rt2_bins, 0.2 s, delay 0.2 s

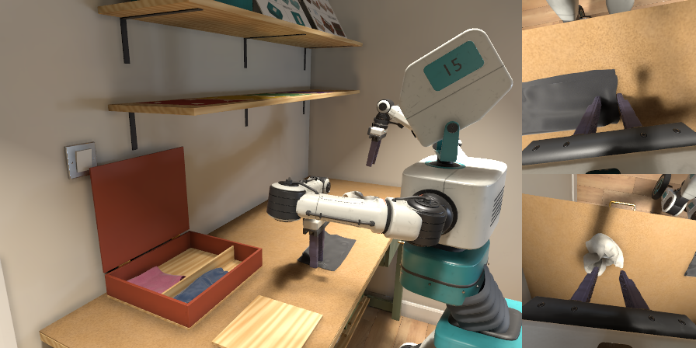R 497 -518 222, 18 2 -98, -16 99 0, 50. L 399 105 13, 1 -4 -100, -18 98 -4, 39. Base. Camera -179 1092 596, 62 -75 -25, -77 -63 -1

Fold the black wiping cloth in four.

0 128 128 128 128 128 128 155 128 126 128 127 127 128 193 128 128 128
